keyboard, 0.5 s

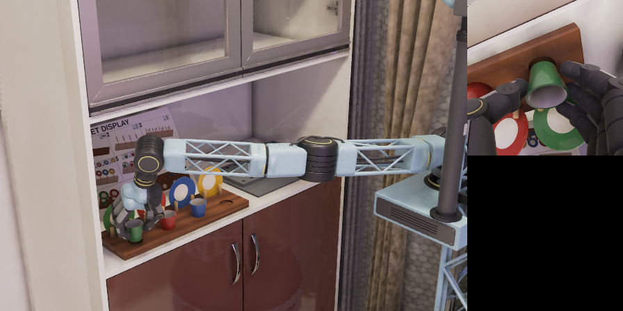R -301 893 1668, -25 93 28, -93 -14 -34, 47, tips 0 -34 176, 30 28 178, 0 36 178, -30 28 177. Camera 970, 0 37 93, 100 1 0

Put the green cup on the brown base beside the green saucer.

> f1 x15 index 0 -1 0 middle 0 -1 0
